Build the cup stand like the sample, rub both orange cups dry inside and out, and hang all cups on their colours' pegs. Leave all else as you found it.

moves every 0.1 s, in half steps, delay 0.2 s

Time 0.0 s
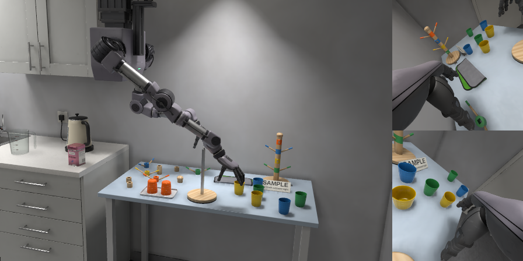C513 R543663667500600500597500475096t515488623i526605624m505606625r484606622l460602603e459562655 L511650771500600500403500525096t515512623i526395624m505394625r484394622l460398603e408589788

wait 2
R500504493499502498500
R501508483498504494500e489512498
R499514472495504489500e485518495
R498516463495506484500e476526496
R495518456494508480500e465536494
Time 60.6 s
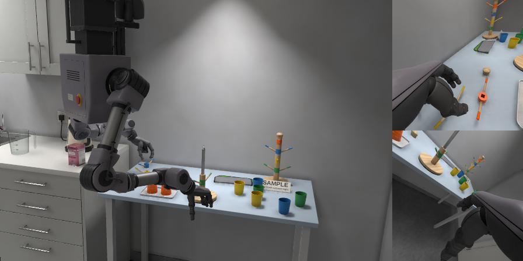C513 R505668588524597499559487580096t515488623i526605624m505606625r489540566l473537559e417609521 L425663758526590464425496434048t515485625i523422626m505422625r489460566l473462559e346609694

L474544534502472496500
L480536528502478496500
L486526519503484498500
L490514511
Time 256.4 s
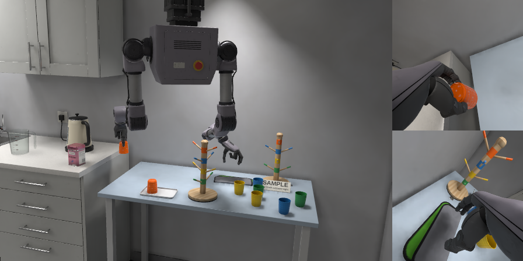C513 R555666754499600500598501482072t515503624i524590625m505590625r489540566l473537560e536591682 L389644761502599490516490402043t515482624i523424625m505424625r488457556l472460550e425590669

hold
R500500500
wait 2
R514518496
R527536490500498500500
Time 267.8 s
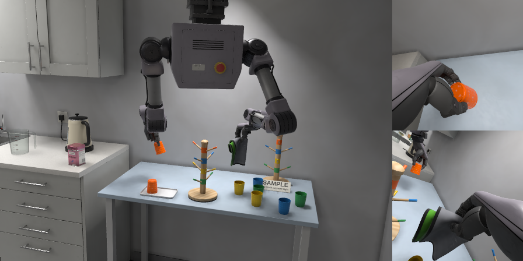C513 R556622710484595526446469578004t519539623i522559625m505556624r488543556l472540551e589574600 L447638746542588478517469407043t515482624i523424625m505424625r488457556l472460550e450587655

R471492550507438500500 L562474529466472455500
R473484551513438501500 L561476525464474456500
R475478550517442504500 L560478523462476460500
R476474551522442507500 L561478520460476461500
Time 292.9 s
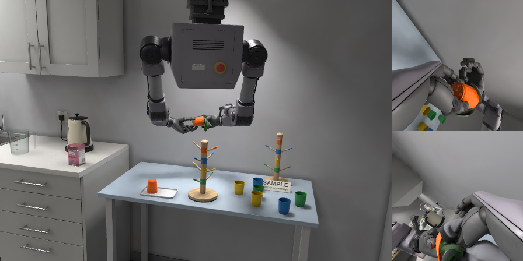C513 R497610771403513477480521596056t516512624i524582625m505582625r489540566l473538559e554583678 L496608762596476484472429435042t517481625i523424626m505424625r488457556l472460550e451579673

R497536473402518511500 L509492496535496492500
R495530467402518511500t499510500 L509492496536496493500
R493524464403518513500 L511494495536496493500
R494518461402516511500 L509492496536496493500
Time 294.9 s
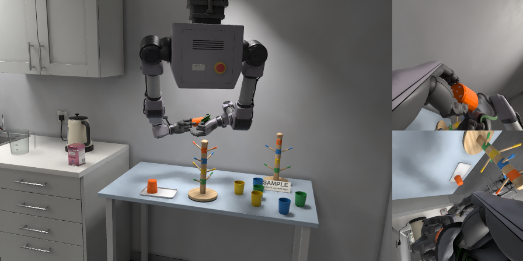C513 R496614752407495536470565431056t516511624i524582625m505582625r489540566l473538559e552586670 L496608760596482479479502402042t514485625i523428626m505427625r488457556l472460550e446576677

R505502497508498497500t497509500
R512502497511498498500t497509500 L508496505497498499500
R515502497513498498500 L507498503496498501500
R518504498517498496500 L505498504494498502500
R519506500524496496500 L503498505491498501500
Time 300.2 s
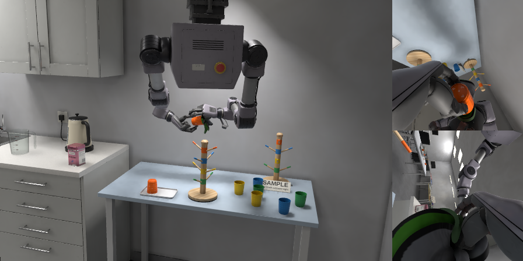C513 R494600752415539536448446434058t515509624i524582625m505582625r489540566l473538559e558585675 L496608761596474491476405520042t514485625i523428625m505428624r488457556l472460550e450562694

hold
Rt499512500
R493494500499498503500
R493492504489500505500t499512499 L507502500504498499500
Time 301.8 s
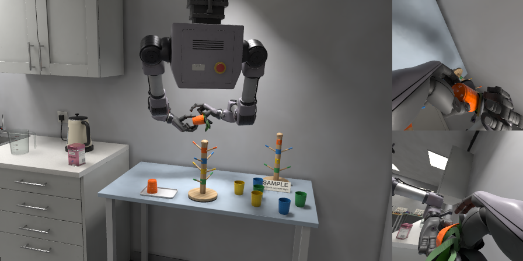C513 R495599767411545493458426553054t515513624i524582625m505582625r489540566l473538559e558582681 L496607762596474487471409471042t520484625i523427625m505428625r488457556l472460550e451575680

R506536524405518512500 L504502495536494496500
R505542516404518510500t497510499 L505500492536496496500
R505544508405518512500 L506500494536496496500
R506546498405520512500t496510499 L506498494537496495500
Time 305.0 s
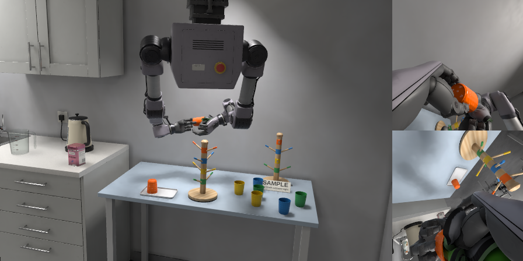C513 R498613751404502529479565427051t516508624i523574625m505574625r489540566l473538559e553585674 L497607761596481479479501402042t516485625i523428625m505428625r488457556l472460550e446577677

R506490506496488491500i500495500m500495500
R507490507496490491500i500495500m500495500
R505490508498490489500i500495500m500495500
R504492507497490492500i499495500m500495500
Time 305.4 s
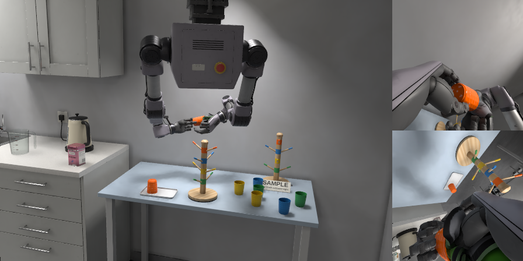C513 R500612752403508521489565424043t517510624i522568625m505568625r489540566l473538559e552582679 L497607761596481480480502402042t517484625i523427625m505427626r488457556l472460550e447577677

R503492508498492494500i499495500m500495500
R503492508498494494500i499495500m500494500
R503490508498494494500i499494500m500494500
R503490508499494496500i499494500m500494500
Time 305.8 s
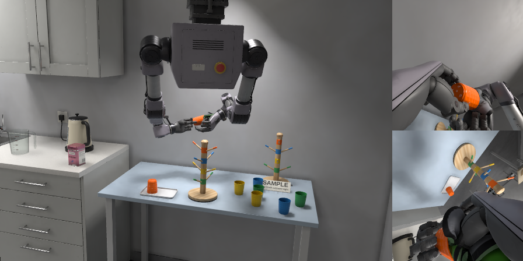C513 R501611753402513516496564423034t516513625i522562626m505562626r489540566l473538559e551580683 L497607761596481480480502402042t517483625i523426625m505426626r488457556l472460550e447577677

R504492509499494496500i499494500m500494500
R503492508499494496500i499494500m500494500
R503492508499494496500i499494500m500494500
R503492508i499493500m500494500
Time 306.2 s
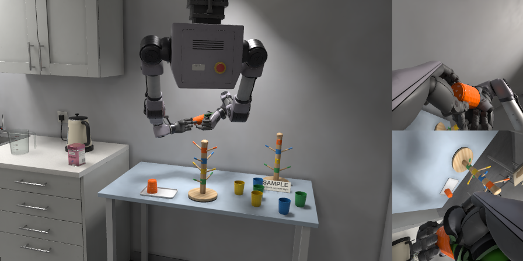C513 R501610754402516512501563422025t516515625i521555626m505554626r489540566l473538559e550579686 L497607761596481481481502402042t517482625i523425625m505425626r488457556l472460550e447577677

R504492507i499493499m500494500
R509494503500500500500t499510499i500496498m500497498
R513494501501502502500t499506500i500499500m500498499
R519494500502504503500t499508500i500502501m500498499
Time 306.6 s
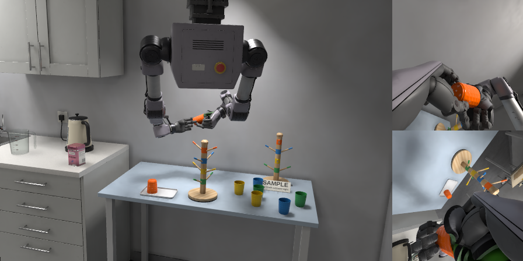C513 R502610754402517511502563422016t516517624i520548625m505548626r489540566l473538559e551578687 L497607761596481481481502402042t518481625i523424625m505425626r488457556l472460550e447577677

R521494496502504503500t499508500
R523496495502504503500t499509500m500499500
R524496494501504504500t499510500m500499499
R526496495501506504500t499510499
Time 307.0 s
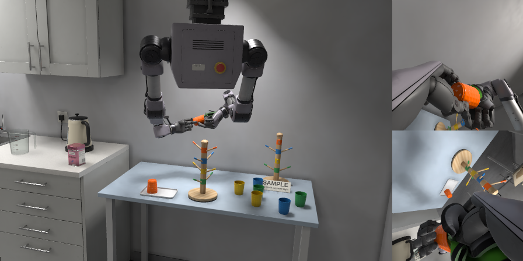C513 R506609754402514514499564423012t516524625i521553626m505550627r489540566l473538559e555580684 L497607761596481480480501402042t518482625i523425625m505425626r488457556l472460550e447577677

R526498495502506503500i499493498m500494497
R526498495502508506500t500513497i499489497m500491496r500500498l500500498
R527498494503510508500t501517496i499487496m500489495r500500497
R528498496503510508500l500500497
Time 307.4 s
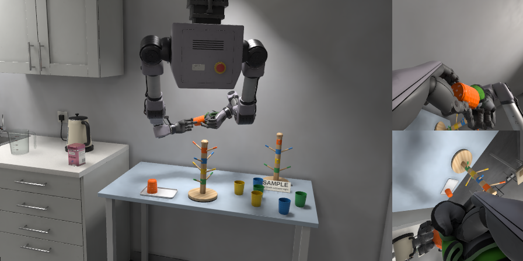C513 R510608753402511518493564424010t515527625i521553626m505551627r489540565l473538559e560582681 L497607761596481480480502402042t517482625i523425625m505425626r488457556l472460550e447577677

R527498497503510508500t501516495r500500497
R522498500503508508500r500500497l500500498
R516498499502506506500l500500498
Rt501512497m500492496r500500497l500500498
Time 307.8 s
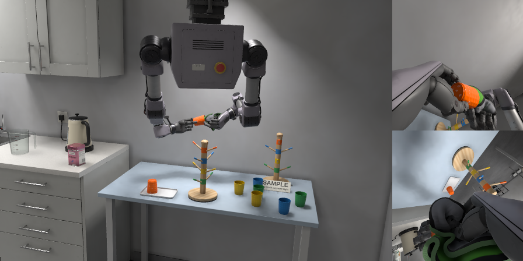C513 R515607752403505524485565426004t515531625i521551626m505550627r489540562l473538556e566583677 L497607761596481481481501402042t517481625i523425625m505425626r488457556l472460550e447577677

R503500501500502500500t501513496m500491495l500500498
Rt501511497i499492497m500493496r500501497l500501498
Rt501508498i499494498m500495497l500501498
Rr500501499
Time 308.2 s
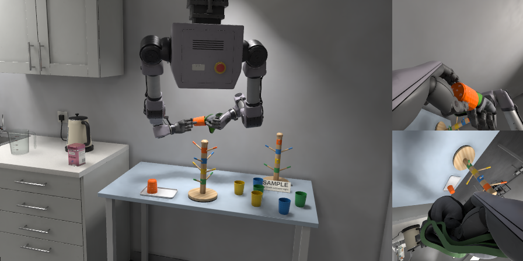C513 R515607752403504526483565426004t515530625i521550625m505549626r488541558l473538554e567584676 L497607761596482480480502402042t517482625i523425625m505425626r488457556l472460550e447577677

Rr500501501l500501500
R509498499t501511498i499493498m500494497r500501501
R522496497t501512497i499493497r500501499l500501499
R537492490
R544490483499496498500i499492497m500493496
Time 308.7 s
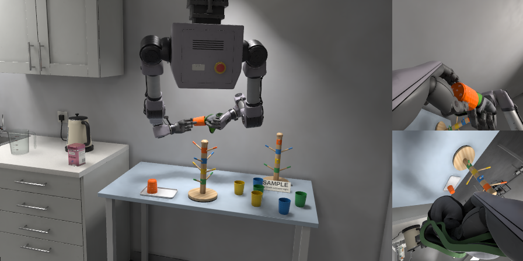C513 R516607752403504526483565426004t515530625i521550625m505548626r488542558l472539553e569583676 L497607761596482480480502402042t517482625i523425625m505425626r488457556l472460550e446577677

R547486469498492497500r500500499
R545484459498490497500
R541484445497488495500
R537484436497484492500t501513497l500501499
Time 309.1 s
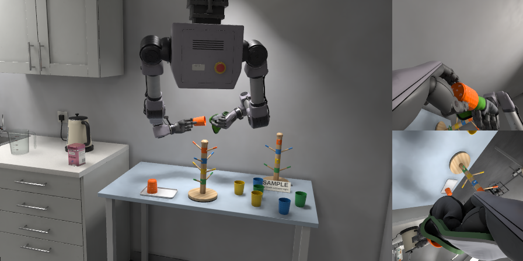C513 R526604748403506522487565425004t515530625i521550626m505549626r488543557l472540552e579583672 L497607761596482480480502402042t517482625i523425625m505425626r488457556l472460550e446577677

R532482436497482492500t501515496i499490496m500492495
R526486445496484493500t502517495m500491495
R519488459497488495500t502518494i499488495m500490494
R513492472498492497500t502520494i499487495m500489494
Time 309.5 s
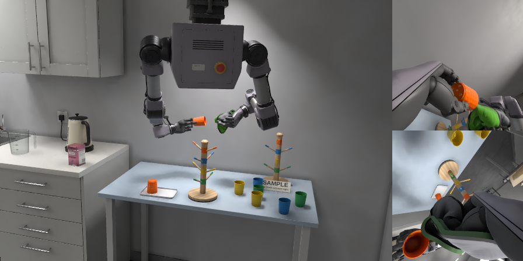C513 R533601735401512512498564423004t515531625i521550626m505549626r488543556l472541551e587583666 L497607761596482480480502402042t517482625i523425625m505425626r488457556l472460550e446577677

R506496484t501514496i499490496m500492495r500501499 Lt503468490i498518496m500517494
R503498493t501511497i499492497m500493496
hold
hold
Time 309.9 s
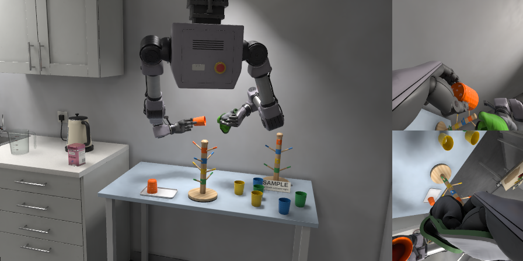C513 R535600729401514507503563422004t515531624i521550626m505549626r488543556l472541551e590582664 L497607761596482480480502402042t517482625i523425625m505425626r488457556l472460550e446577677

hold
hold
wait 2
L479518490498498511500
L455536479498498523500
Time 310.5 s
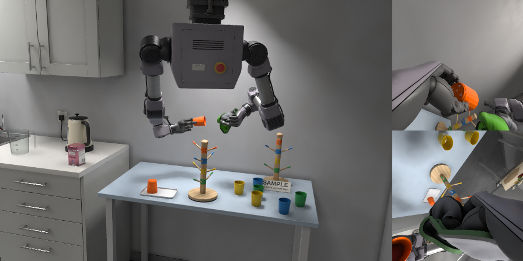C513 R535600729401514507503563422004t515531624i521550626m505549626r488543555l472541551e590582664 L497607761596482480480502402042t517482625i523425625m505425626r488457556l472460550e446577677

L430556466497496535500
L420560461497494543500
L411564455497492547500
L407566453498492549500
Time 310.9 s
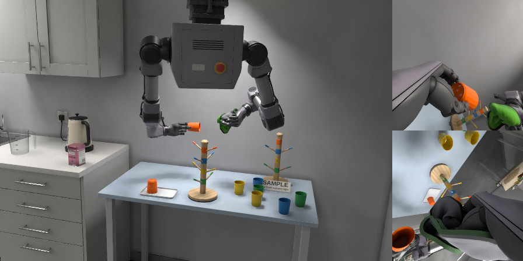C513 R535600729401514507503563422004t515531624i521550626m505549626r488543555l472541551e590582664 L484618755598504483483495402042t517482625i523425625m505425626r488457556l472460550e441583666

L405566452499492550500t504467491
L405564452499490550500
L406560451502492551500
L406558451502494551500
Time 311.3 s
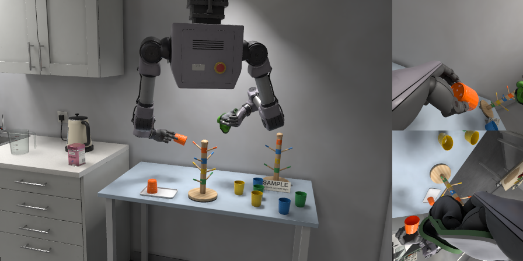C513 R535600729401514507503563422004t515531624i521550626m505549626r488543555l472541551e590582664 L464633745592539489493490401042t518482625i523425625m505426626r488457556l472460550e434587651

R500500500 L405558452504494550500
L402558452505494552500
L401558450505498552500
L402556452505500552500
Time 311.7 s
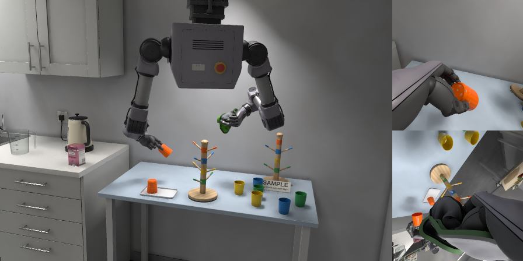C513 R535600729401514507503563422004t515531624i521550626m505549626r488543555l472541551e590582664 L443646735572569494501491400042t518482625i523425625m505426626r488457556l472460550e428588639

L405556452505504552500
L404558448505506552500
L406558447505508552500
L409556447505510552500
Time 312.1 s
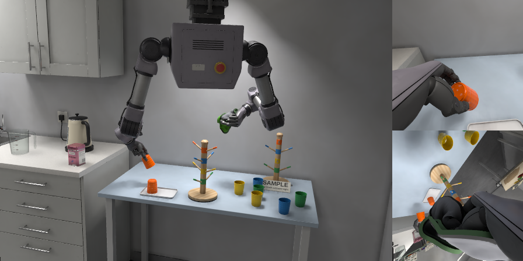C513 R535600729401514507503563422004t515531624i521550626m505549626r488543555l472541551e590582664 L422659725542591496501495400042t518482625i523425625m505426626r488457556l472460550e424588630

L418554451503512548500
L432546458502510539500t501467490m500516495
L452532469501508528500
L470520479500506519500
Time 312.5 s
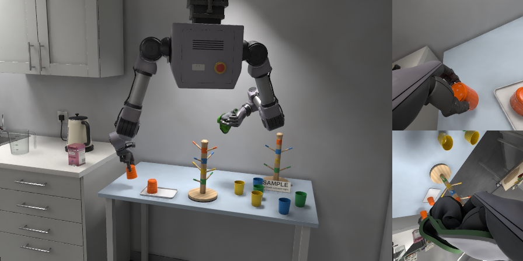C513 R535600729401514507503563422004t515531624i521550626m505549626r488543555l472541551e590582664 L404670715511599497495497400042t518482625i523425625m505426626r488457556l472460550e422587624

L485510491499504510500
L495506496
hold
L500500500
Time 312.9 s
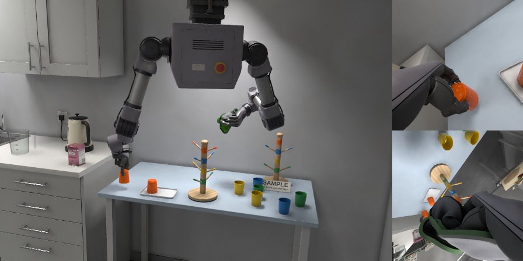C513 R535600729401514507503563422004t515531624i521550626m505549626r488543555l472541551e590582664 L399673712502600496492496400042t517482625i523425625m505426626r488457556l472460550e422587623

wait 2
L500512500
L500524500503500501500
L500532500
L500534500502500499500
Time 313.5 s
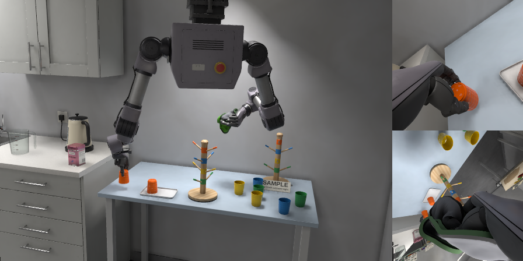C513 R535600729401514507503563422004t515531624i521550626m505549626r488543555l472541551e590582664 L399674712502600496492497400042t517482625i523425625m505426626r488457556l472460550e423587625

L500532500502500499500
L500524500
L501516497
L500508500
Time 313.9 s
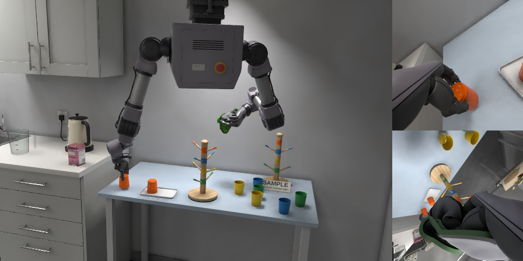C513 R535600729401514507503563422004t515531624i521550626m505549626r488543555l472541551e590582664 L399681712502600498492498400042t517482625i523425625m505426626r488457556l472460550e423588629

L500504500
L500502500
hold
hold
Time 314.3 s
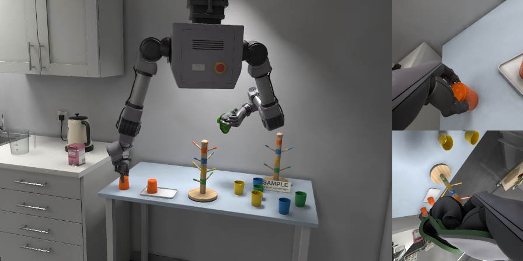C513 R535600729401514507503563422004t515531624i521550626m505549626r488543555l472541551e590582664 L399682712502600498492498400042t517482625i523425625m505426626r488457556l472460550e424588629

hold
Lt502472493i499515497m500513496
Lt501488498i499506499m500506499
Lt500501500i500499500m500500501
Lm500499500
Li500499500
Lt500500499i500499500m500499499
Lt500501500i500498500m500498500
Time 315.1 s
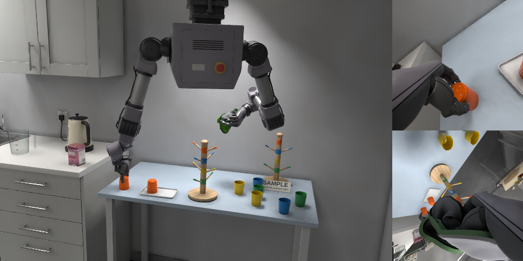C513 R535600729401514507503563422004t515531624i521550626m505549626r488543555l472541551e590582664 L399682712502600498492498400046t518485625i523423625m505424626r488457556l472460550e424588629

Lt499506500i501494500m500494500r500501502l500501502
Lt498508500i501491500m500491500r500501505l501502505
Li501491500m500492499r500501506l501503506
Li500495500r500501505l500502505
Lt499501500i500499500r500501505l500500504
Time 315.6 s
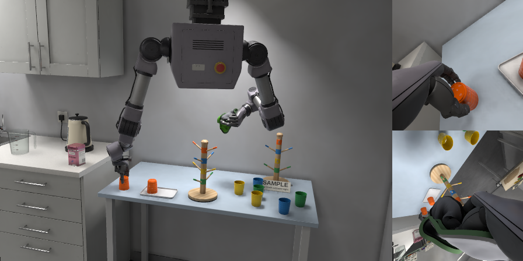C513 R535600729401514507503563422004t515531624i521550626m505549626r488543555l472541551e590582664 L399683712502600498492498400059t516491625i524416625m505417626r488458559l473461554e424588630

Li500501500r500501504l500500503
L504482499r500501503
L512458497500504500500
L528444491497508499500r500500501
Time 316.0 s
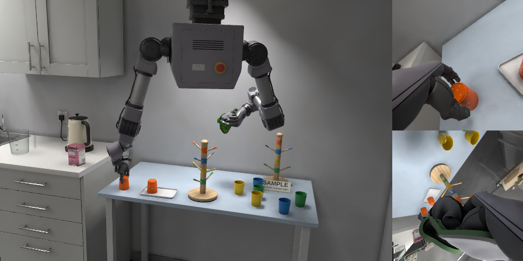C513 R535600729401514507503563422004t515531624i521550626m505549626r488543555l472541551e590582664 L399682712502600498492498400064t515493624i524414625m505414625r489460565l473462559e424588628

L547442488496512501500
L572452482496518501500
L593464475494524502500
L604480468494526502500
